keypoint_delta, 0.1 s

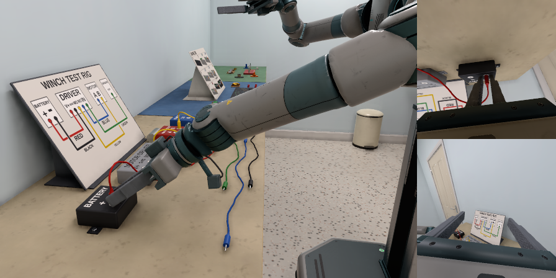R 78 -80 1254, -87 7 -50, -46 25 85, 128. L -190 327 601, -79 60 11, -14 0 -99, 20. Camera 1187, 0 32 95, 100 0 0

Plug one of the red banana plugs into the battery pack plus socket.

R501500500499500500499500500 L501499499500501495501500506
